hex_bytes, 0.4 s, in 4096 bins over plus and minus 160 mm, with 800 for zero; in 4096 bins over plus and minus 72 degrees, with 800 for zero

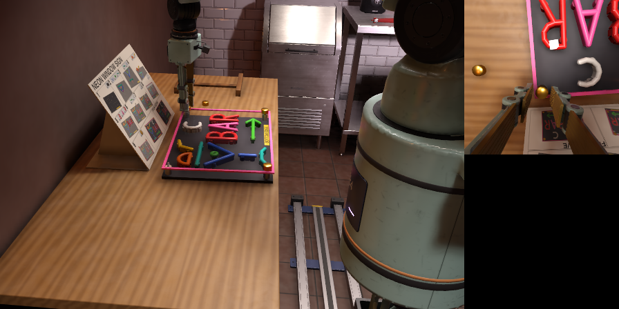R -152 625 1526, 0 100 0, -25 0 -97, 38. Base. Camera 694, 1 48 88, 100 -2 0

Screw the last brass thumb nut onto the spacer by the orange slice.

81B7246778027FE74CC86800800800
